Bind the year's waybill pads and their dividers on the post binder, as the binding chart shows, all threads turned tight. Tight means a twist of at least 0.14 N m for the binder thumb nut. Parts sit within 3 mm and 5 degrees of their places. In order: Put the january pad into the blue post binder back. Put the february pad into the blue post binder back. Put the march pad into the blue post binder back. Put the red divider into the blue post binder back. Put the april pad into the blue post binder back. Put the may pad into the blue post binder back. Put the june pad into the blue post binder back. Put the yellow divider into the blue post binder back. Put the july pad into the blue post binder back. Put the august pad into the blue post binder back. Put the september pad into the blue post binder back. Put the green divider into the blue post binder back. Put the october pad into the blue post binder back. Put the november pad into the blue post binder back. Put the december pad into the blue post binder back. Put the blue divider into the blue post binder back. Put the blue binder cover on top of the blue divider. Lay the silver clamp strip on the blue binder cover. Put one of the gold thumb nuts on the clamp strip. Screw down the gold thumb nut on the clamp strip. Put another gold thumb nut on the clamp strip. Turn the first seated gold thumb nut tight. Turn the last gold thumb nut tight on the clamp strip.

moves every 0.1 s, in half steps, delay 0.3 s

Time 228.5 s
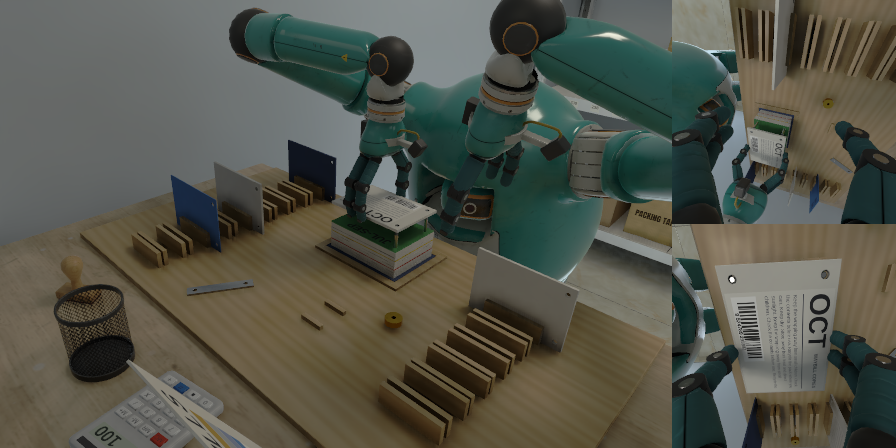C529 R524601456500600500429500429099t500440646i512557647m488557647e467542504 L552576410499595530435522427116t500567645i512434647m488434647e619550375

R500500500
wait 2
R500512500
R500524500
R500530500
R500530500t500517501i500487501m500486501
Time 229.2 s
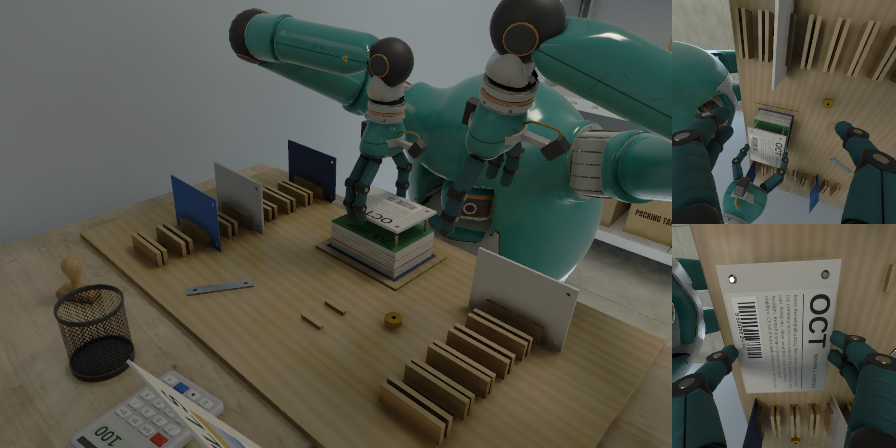C529 R524601456500600500429499429099t500440646i512557647m488557647e467542503 L552576410499595530435522427116t500567645i512434647m488434647e619550375

R500524500t500506501i500496501m500495501
R500514500t500499500i500501500m500501500
R500506500t500498500i500502500m500502500
Rt500497500i500503500m500503500
Rt500496500i500504500m500504500
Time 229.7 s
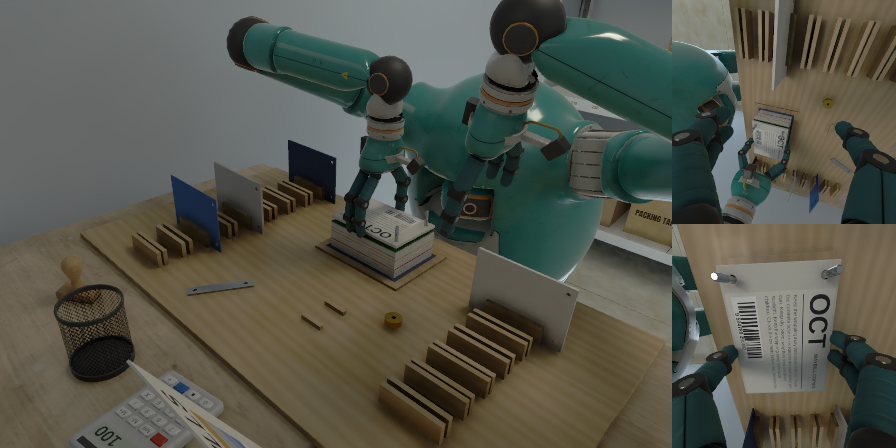C529 R524609456500600500429500429101t500439646i512557647m488557647e466546502 L552576410499595530435522427116t500567645i512434647m488434647e619550375

Rt500494500i500507500m500507500
Rt500496500
hold
R500496500
R500484500t500501500
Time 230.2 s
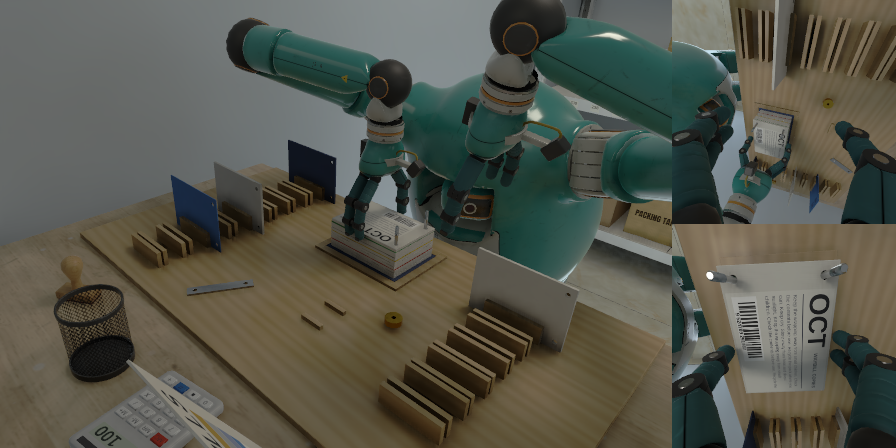C529 R524609456500600500429500429114t500433646i512564647m488564647e466546502 L552576410499595530435522427116t500567645i512434647m488434647e619550375

R498468500t500503500
R496440502t500507501i500497501m500497501
R486420507498500496500t500504500i500497500m500497500e502468536
R459424519493500490500t500503500m500496500e481482573
R430442535487498487500t500506499i500493499m500492499e463508609
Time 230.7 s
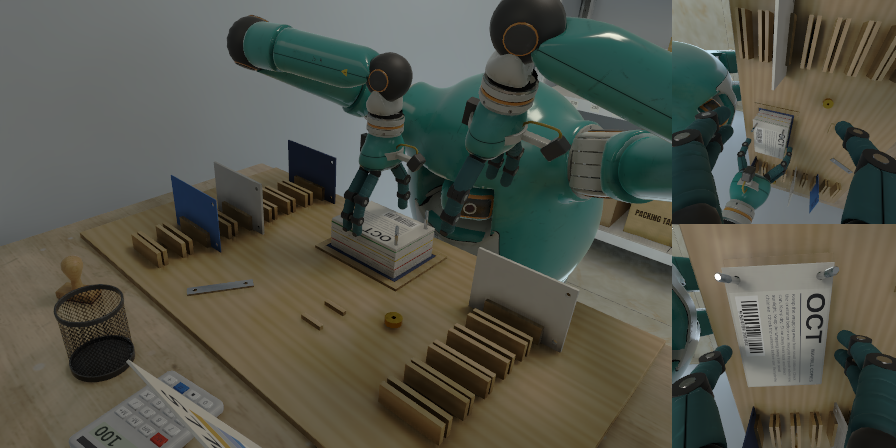C529 R524604456500600500429500429115t500434646i512566647m488566647e467543504 L552576410499595530435522427116t500567645i512434647m488434647e619550375

R409472544483498483500t500509499i500490499m500490499e457534633
R401494547483500481500t500508500i500490500m500489500e464548647
R399502549483500481500t500506500i500489500m500488500e482548648
R399504549481500481500t500505500i500488500m500488500e502544642
R397504549481500481500t500506500i500489500m500488500e517538631
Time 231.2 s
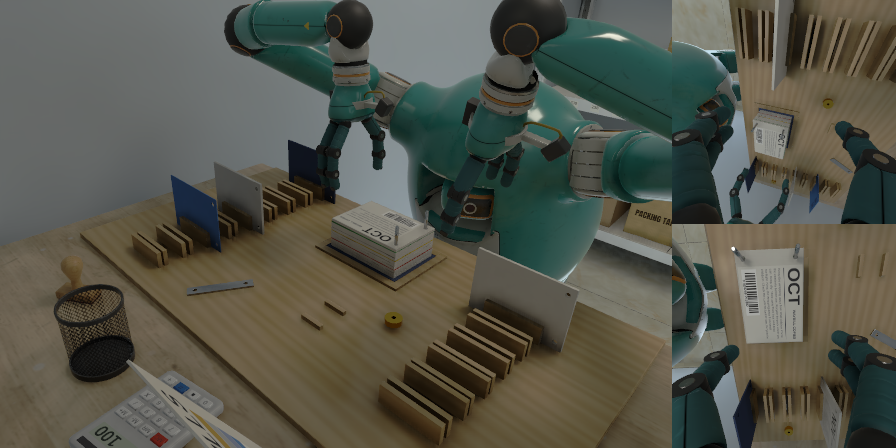C529 R508589464511599489430500429094t500444645i512556647m488555646e458546534 L552576410499595530435522427116t500567645i512434647m488434647e619550375

R397506547483500479500t500507500i500489500m500488500e528526614
R399504547481500479500t500508500i500488500m500488500e534516594
R399504547481500481500t500508500i500488500m500488500
R397506547481500481500t500508500i500488500m500488500
R399506547483500481500t500511500i500488500m500488500
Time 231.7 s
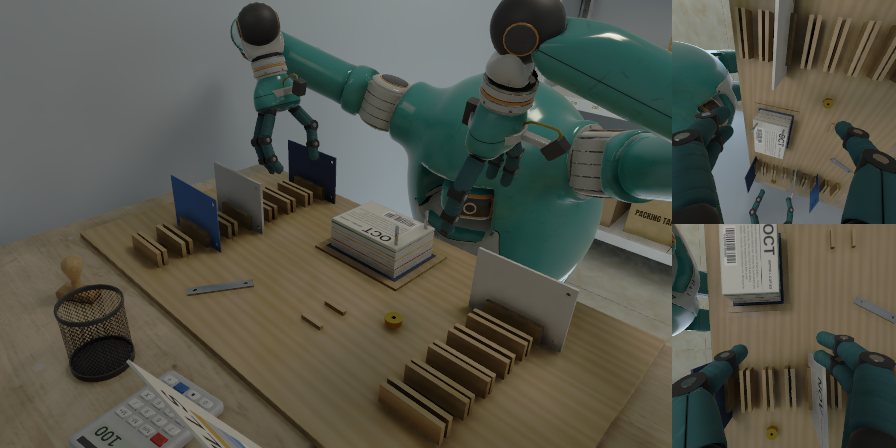C529 R480590477530591471429501429069t500453645i512540647m488538647e463555569 L552576410499595530435522427116t500567645i512434647m488434647e619550375

R409506542483500483500t500512500i500487500m500488500
R426504535485500487500t500512500i500489500m500495500
R459502519t500512500i500494500m500495500
R488502505t500512500i500496500m500497500
Rt500502499i500497499m500497499
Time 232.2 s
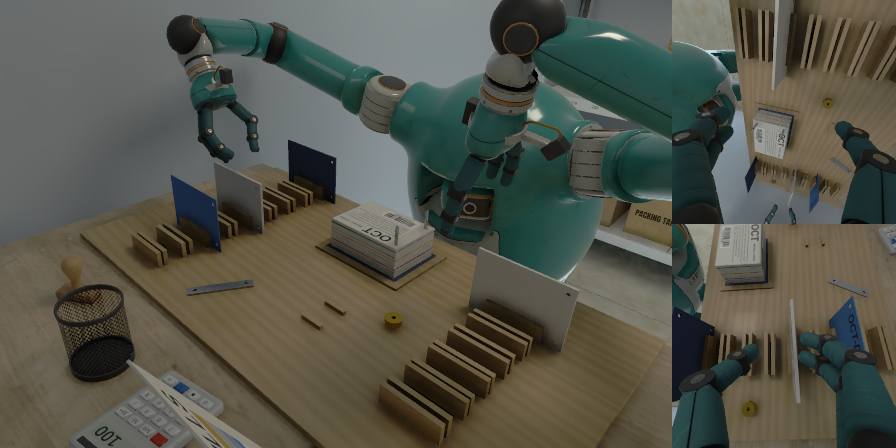C529 R454591489545578456429500429037t500467645i512522647m488521647e468558577 L552576410499595530435522427116t500567645i512434647m488434647e619550375

R502500500500500500500t500507498i500492498m500491498
Rt500501500i500498500m500499500
R500500500t500509498i500495498m500495498
Rt500501501i500503501m500503501
Rt500502500i500499500m500499500
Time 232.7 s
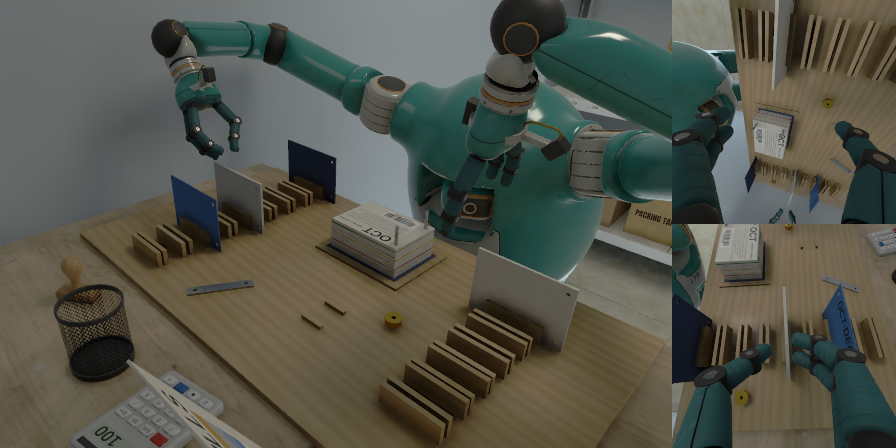C529 R451591491546576454429500429018t500479644i512514646m488514646e468558577 L552576410499595530435522427116t500567645i512434647m488434647e619550375

Rt500506498i500495499m500495499
Rt500500501i500502501m500502501
R500504498i500504501 L498500502
R498524498 L493500511492500505500
R496544496 L483498521485500509500
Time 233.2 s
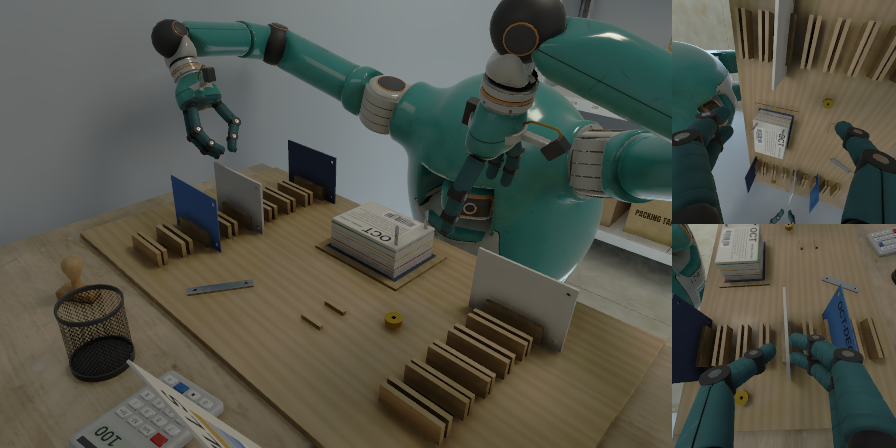C529 R451591491546576454429500429009t500485644i512511646m488512645e468558577 L552576410499595530435522427116t500567645i512434647m488434647e619550375

R496550498i500501500 L472496534477498514500
R500544500t500505500i500495500m500495500 L467498540473498518500
R500530500 L465498544471500520500
R500514500t500505500i500495500m500494500 L465498544469500520500
R500506500t500505500i500494500m500494500 L465498544469500518500
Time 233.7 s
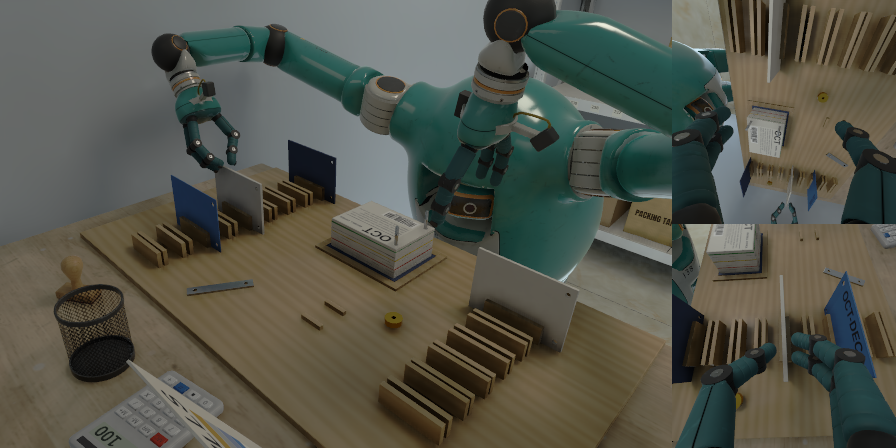C529 R450600490546576454429500429016t500483646i512516647m488516647e467559577 L547576415491598517435507425116t500567645i512434647m488434647e614547377

Rt500505500i500494500m500494500 L465498544471500518500e457462523
Rt500505500i500494500m500494500 L465498542471500520500
Rt500502499i500498499m500498499 L465498542471500520500
Rt500511494i500492495m500491495 L465500544469500518500
Rt500520488i500485492m500484491 L465500544469500518500
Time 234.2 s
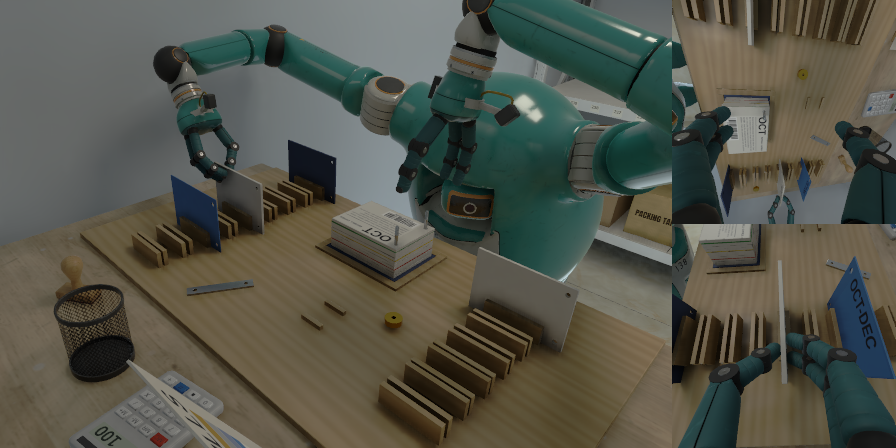C529 R450603490546576454429500429002t500490646i512509647m488509647e467559577 L537575427474596489436474427116t500567645i512434647m488434647e602537382

Rt500525485i500481490m500480490 L463500545471500520500
R502492500m500481490 L465500542471500520500
R504468498t500523487 L465500542469500518500
R509440491 L467500540471500518500e446466568
R524420476 L478500530481500513500
